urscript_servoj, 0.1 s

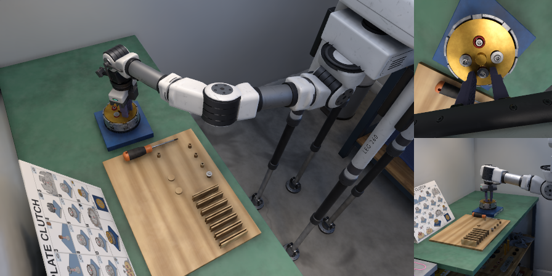R joints 1 97 101 70 79 82 -26, 750 -367 105, 0 0 -100, -70 -71 1, 26. Torso joints 669. Base. Camera 932 410 933, -35 -52 -78, -87 49 7
servoj([0.0188, 1.6976, 1.7557, 1.2304, 1.3827, 1.4381, -0.4485])
rq_move(196)
set_torso([0.669])
set_base([0.000, 0.000, 0.0000])

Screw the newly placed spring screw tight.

servoj([0.0285, 1.7135, 1.7798, 1.2268, 1.3581, 1.4250, -0.9543])
set_base([0.000, 0.000, -0.0004])
